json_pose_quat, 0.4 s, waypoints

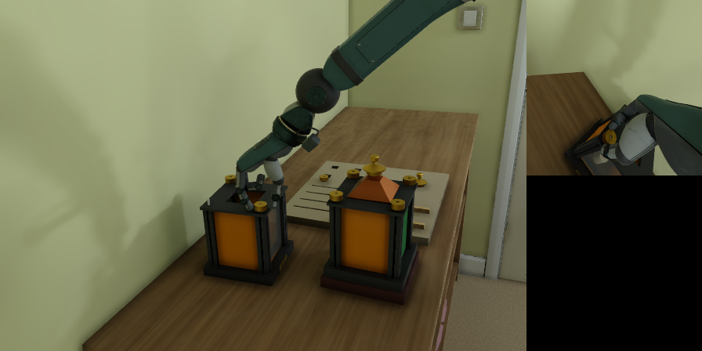R 631 -347 953, -2 -1 -100, 86 -51 -1, 15, tips 12 26 124, 17 68 125, 6 45 70. Base. Camera 910 432 1353, -32 -87 -38, -93 37 -6
{"arm": {"position": [0.631, -0.347, 0.953], "rotation": [0.000, -0.869, -0.494, 0.013], "gripper": 0.015, "thumb": [0.012, 0.026, 0.124], "index": [0.017, 0.068, 0.125], "middle": [0.006, 0.045, 0.070]}, "base": [0.000, 0.000, 0.000]}

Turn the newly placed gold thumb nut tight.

{"arm": {"rotation": [0.000, -0.870, -0.494, 0.014], "gripper": 0.000, "thumb": [0.003, 0.039, 0.123], "index": [0.027, 0.055, 0.124], "middle": [0.006, 0.044, 0.069]}}
